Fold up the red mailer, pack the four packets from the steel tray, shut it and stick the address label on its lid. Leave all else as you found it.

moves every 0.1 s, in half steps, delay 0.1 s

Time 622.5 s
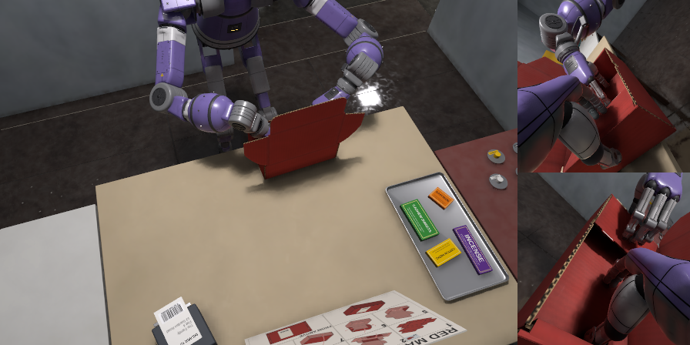C559 R511768432505598483597499525075t514502624i518592625m504591625r487592622e424740464 L545756447496594467593515533055t515488625i521417625m504419625r488418622e586741534

L512524493507500489500t500493499i500504500m500501500r500502500
L515520500505500495500r500504500
L516518502507500498500i500506500m500504500r500504500
L518510501510500501500t500497500i499506500m500504500r500505500
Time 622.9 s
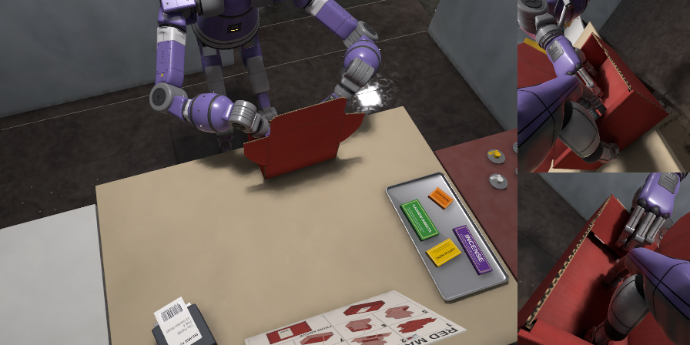C559 R511768432505598483597499525075t514502624i518593625m504591625r487592622e424740464 L547761446506596472594504534045t515480624i521419625m504421625r488422622e586740531

L516502500514500504500t500497500
L513498499510500503500t500497500i500506500m500503500r500503500
L506500500504500501500t500497499i500506499m500504499
L502500499t500497499i500506499m500504499r500502499
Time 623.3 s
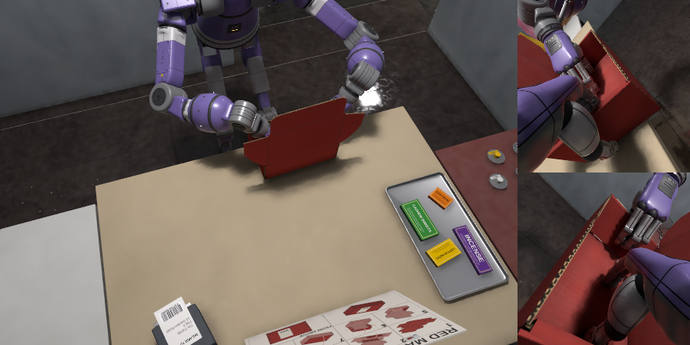C559 R511768432505598483597499525075t514502624i518593625m504591625r487592622e424740464 L550762447504598479594503533039t515477624i521422626m504423625r488426622e586739529

Lt500496499i500506499m500504499r500502499
Lt500496500i500506500m500504500
Lt500495500i500506500m500504500
Lt500494499i500507499m500504499
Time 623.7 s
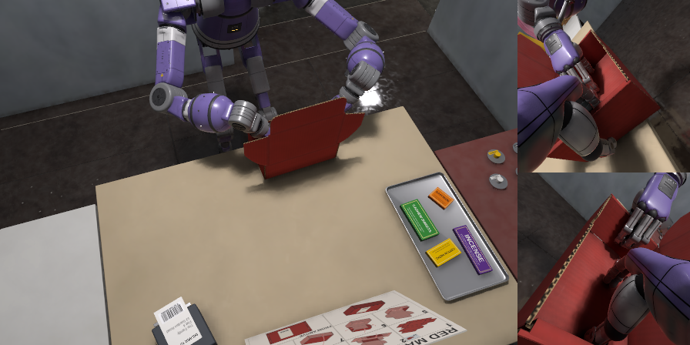C559 R511768432505598483597499525075t514502624i518593625m504591625r487592622e424740464 L550762447504598480594503533031t516472623i521426625m504426625r488428621e586739529

Lt500493499i500509499m500506499r500501500
Lt500493498i500509498m500506499
Lt501494498i500510498m500506499
L504500499498500506500t501493498i499510498m500506499r500501500
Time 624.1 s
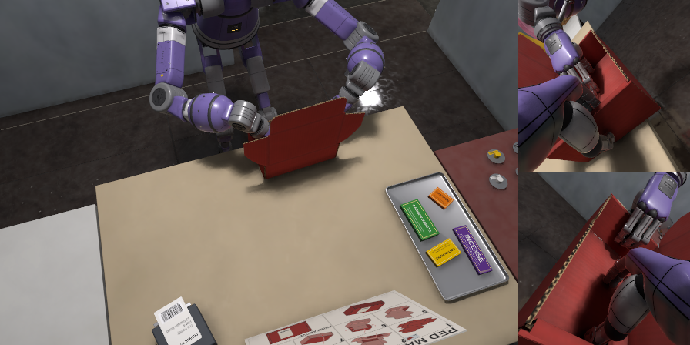C559 R511768432505598483597499525075t514502624i518593625m504591625r487592622e424740464 L550762447504598480594503533021t516466622i521429625m504430625r488429621e586739529

L504498499497500512500t501492498i499510498
L506498500496500515500t501491498i499510498m500506499r500502500
L506498500494500515500t501489497i500512497m500507498
L506498500494500515500t501488496i500513497m501508497r500502500
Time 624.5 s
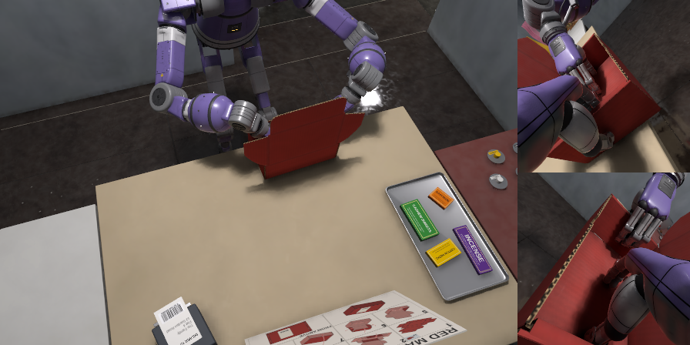C559 R511768432505598483597499525075t514502624i518593625m504591625r487592622e424740464 L550762447498598478594510533019t516465622i521430625m504431626r488430621e586740531

L504498499493500517500t501487495m501509497r500502500
L504498499493498517500t501486495i500514496
L506496500494498515500t502485495i499515496m500510497r500503500
Lt502484494
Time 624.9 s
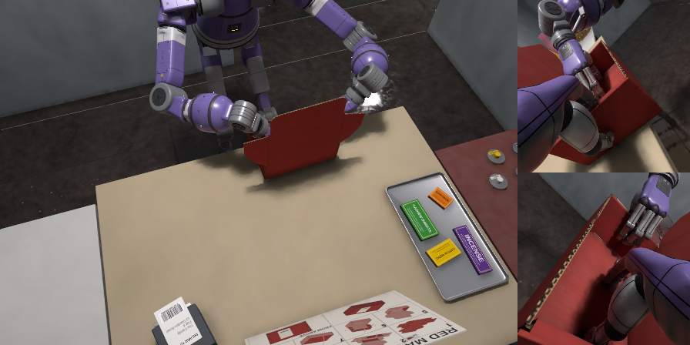C559 R511768432505598483597499525075t514502624i518593625m504591625r487592622e424740464 L550762447487596474592521533018t516464622i521432625m504431626r488431621e585742534

L503496497499500504500t502482493i499516495m500511496r500504499
hold
Lt503480492i500517495m500512496r500505499
Lt503479491i499517495r500504499
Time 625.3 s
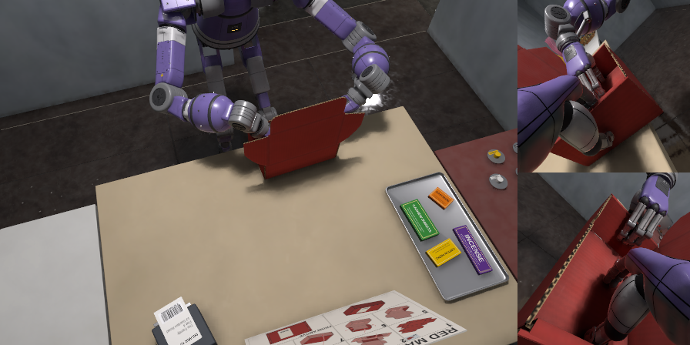C559 R511768432505598483597499525075t514502624i518593625m504591625r487592622e424740464 L550762447484595473591525532017t515464622i521432625m504432626r488432622e585743534

Lt503477490i499518494r500504499
hold
L502498499t503476490m500511496r500504499
hold
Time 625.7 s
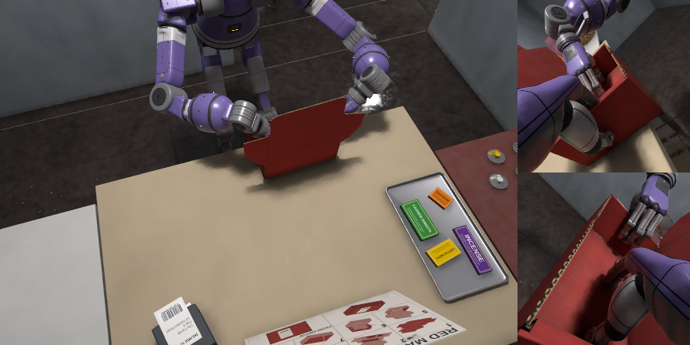C559 R511768432505598483597499525075t514502624i518592625m504591625r487592622e424740464 L551762447484595473591525532013t516463622i521435625m504435625r488434621e585743534

hold
Lt503476489i500515495m501510496r500503499
L501498496499500502500
L501496498498500508500
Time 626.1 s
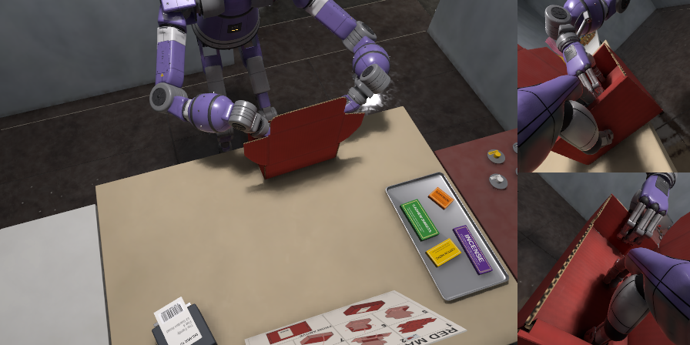C559 R511768432505598483597499525075t514501624i518592625m504591625r487592622e424740464 L551762447484595473591525532008t516461622i521439624m504438625r487435621e585743535

L499496498495500511500t502476489i499511497m500508497r500502500
L499496498495500511500
L499496498497500512500
L499496498t502476488i499511496r501503499
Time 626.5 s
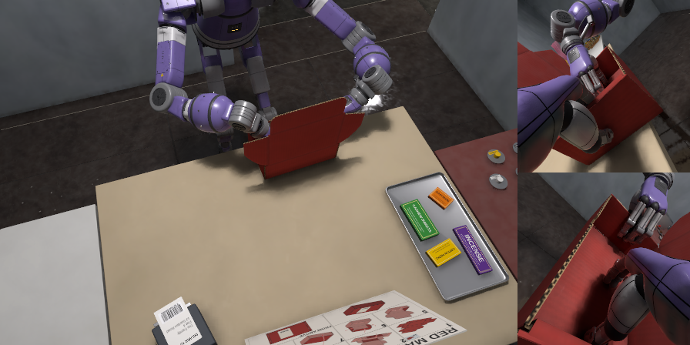C559 R511768432505598483597499525076t514501624i518592625m504591625r487592622e424740464 L551762447479593471590530532004t516460622i521441624m504440624r487437621e585744536

hold
hold
hold
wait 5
L497504497491496487500t502479491i499509497
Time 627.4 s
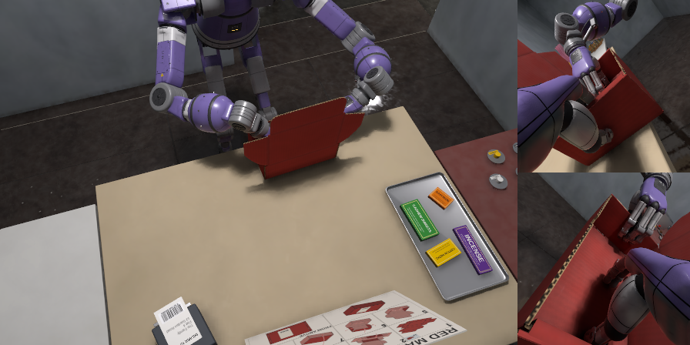C559 R511768432505598483597499525076t514501624i518592625m504591625r487592622e424740464 L551762447476592470589533532004t516460622i521441624m504440625r488437621e585744536

L495510497484494475500t501483493i499506498m501506498r500502500
L494516498482494468500t501486495i500504499m501505498
L497522497482494468500t500489496i500504499
L497528497483494471500t500491497i500503499m500505498
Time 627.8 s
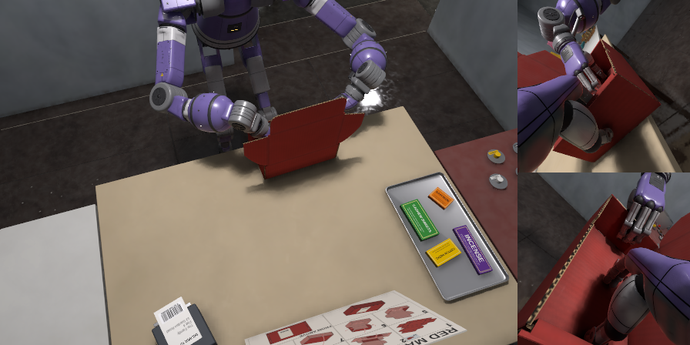C559 R511768432505598483597499525075t513502624i518592625m504591625r487592622e424740464 L551763447493591460592521532004t516459622i521440625m505439625r488436621e586744539

L497532495487496478500t500493498m500505498r500503499e503502519
L499534496493498488500t500493498i500503499m500504499
L501532496t502493498
L501532498502498501500i500502499m500503499r500501500
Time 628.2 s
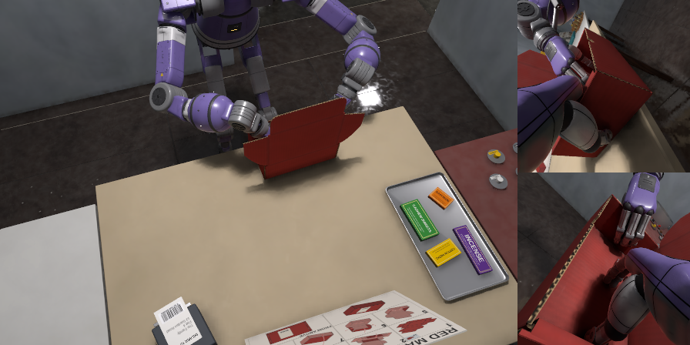C559 R511768432505598483597499525075t513502624i518593625m504591625r487592622e424740464 L552766446506587452594512533005t514460622i521440625m504439625r488437621e587744543

L500534500501498502500
L500538500501500502500i500501500
L502542501t502494498i500505499
L502542501502502501500
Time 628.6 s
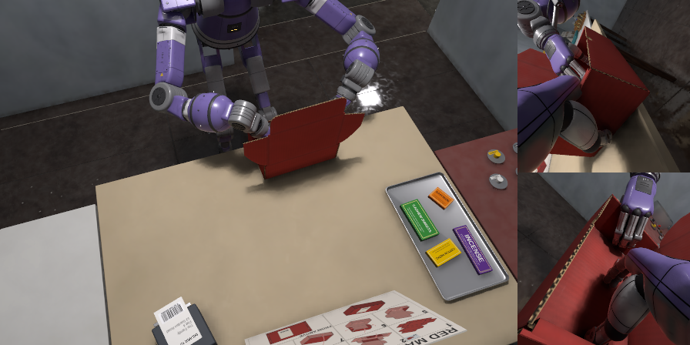C559 R511768432505598483597499525075t513502624i518593625m504591625r487592622e424740464 L551767446505587451593514534006t513460622i521440625m504439625r488437621e587745544

Lt503494498
L502540499
hold
hold
R498506499 L504530499t504490497i499505498m500503499r500501500
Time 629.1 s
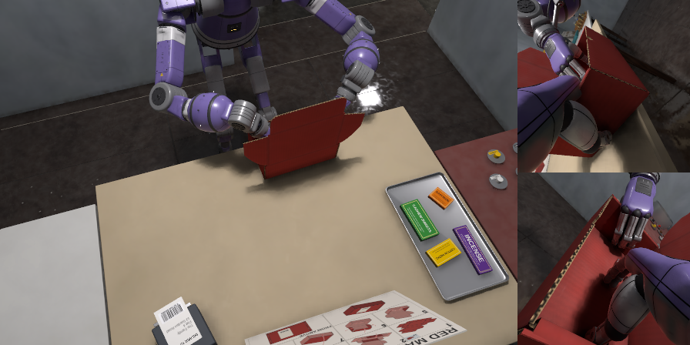C559 R511768432505598483597499525075t513502624i518593625m504591625r487592622e424740464 L551767446504588452593514534005t513461622i521442624m504440624r488438621e587745544

R498488499 L504520499t505482493i499509496m500506498r500502499
R500470500t502500501 L502510499t505479491i499511495m500507497r500503499
R501452498t501499500 L502502501i500512495m500508497
R501430498e503462480 L502498501t505479491
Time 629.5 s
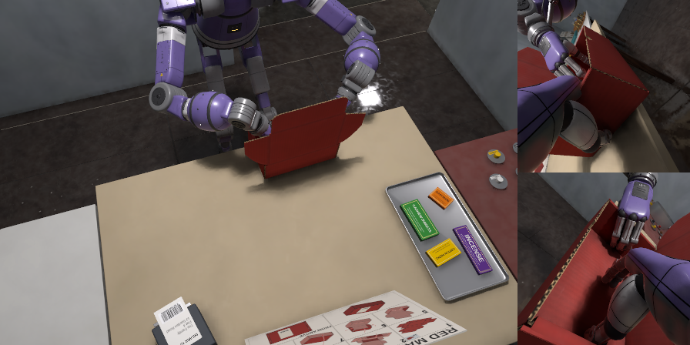C559 R511764432505599484597500526074t515503624i521592625m504591625r487592622e424739463 L551767446504588453593513534004t513460622i521442624m504440625r488438621e587745544

R500410500t500499500 L501498498
R497400497500502500500 L497498495t504478490i499513495
R489408493502504499500 L496500491
R474436483506512500500 L493500473
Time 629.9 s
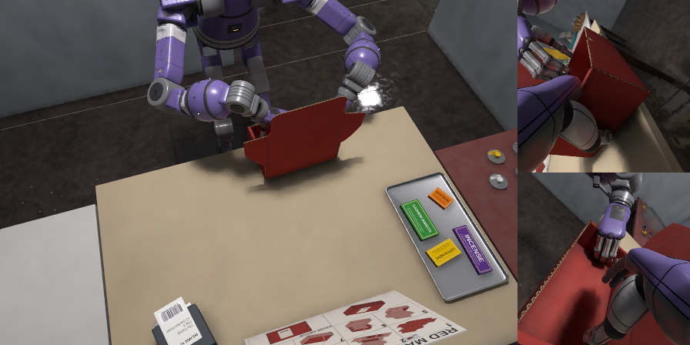C559 R510746432505599483597500525075t515501624i521591625m504591625r487592622e425730459 L552767446505588452593513533004t513460622i521442624m504440625r488438621e587745544

R455470474510518501500 L489500456
R447488467511522499500 L484500444500502500500
R445492467511522499500 L484502444
R445490467511522499500 L485500446
